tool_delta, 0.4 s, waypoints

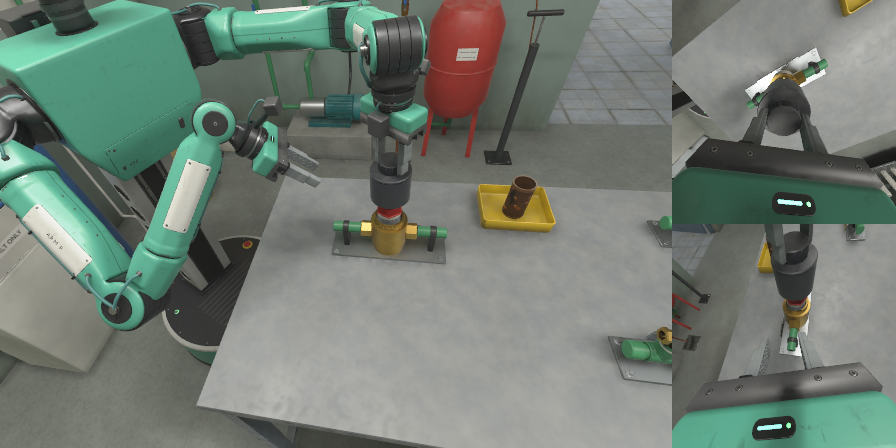R -87 444 534, 73 68 8, 12 0 -99, 42. L 68 413 515, 1 100 0, 66 0 -75, 47. Base. Camera 673, -7 75 66, 100 9 0

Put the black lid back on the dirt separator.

R500500500 L499501535500500486489 B500500500
